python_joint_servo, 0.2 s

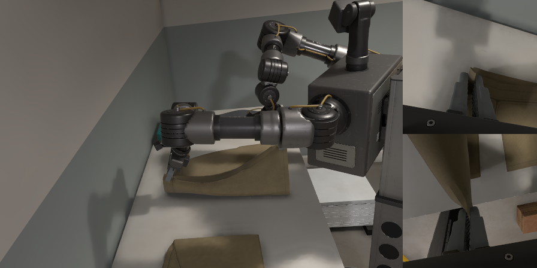R joints 113 -16 -94 112 -70 28 6, 278 69 194, -17 -10 -98, 56 -83 -1, 4. L joints 96 37 -107 100 -75 -25 7, 619 318 106, 43 19 -88, 55 -83 9, 8. Torso joints 708. Base. Camera -290 1180 867, 58 -69 -43, -80 -59 -11
right.servo_j([1.978, -0.272, -1.637, 1.956, -1.223, 0.491, 0.110])
right.gripper.move(0.004)
left.servo_j([1.683, 0.639, -1.862, 1.739, -1.304, -0.438, 0.129])
left.gripper.move(0.008)
torso.move(0.708)
base.move(0.000, 0.000, 0.000)

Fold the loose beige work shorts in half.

right.servo_j([2.044, -0.202, -1.636, 2.013, -1.161, 0.520, 0.119])
right.gripper.move(0.000)
left.servo_j([1.749, 0.590, -1.937, 1.713, -1.277, -0.374, 0.148])
left.gripper.move(0.004)
torso.move(0.707)
